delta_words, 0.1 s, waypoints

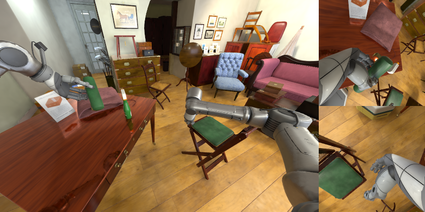R 253 482 566, 54 57 62, -47 81 -34, 71, tips 11 7 134, 24 94 135, 6 95 135, -11 95 131. L -325 222 454, 78 44 44, 58 -77 -26, 30, tips 15 -28 133, 26 -75 135, 8 -75 135, -10 -72 130. Base. Head -9 34. Camera 1161, 0 57 82, 100 0 0

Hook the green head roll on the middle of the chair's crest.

R left 30 up 50 near 10 tipnear 3 ccw 4 tipleft 7 open 1t500500500i500500500m500501500r500500500 L right 40 up 10 away 10 tipaway 3 ccw 2 tipright 8 close 15t492465485i497522493m499511496r500506498 B501499501 E501500
